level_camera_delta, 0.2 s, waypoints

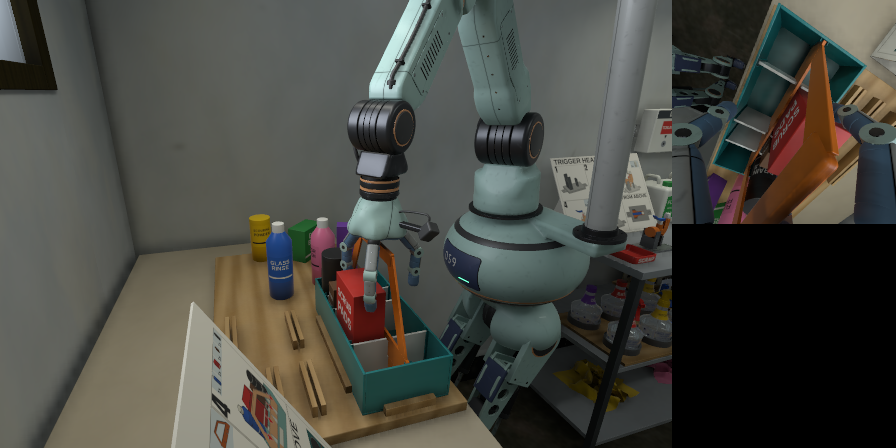R 65 298 547, 0 100 0, -96 0 -26, 106, tips 0 -66 147, 51 28 147, -51 28 147. Base. Camera 455, 0 33 94, 100 0 0

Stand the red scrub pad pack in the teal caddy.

R500503500501499500486t500500500i496499501m504499501 B500500500
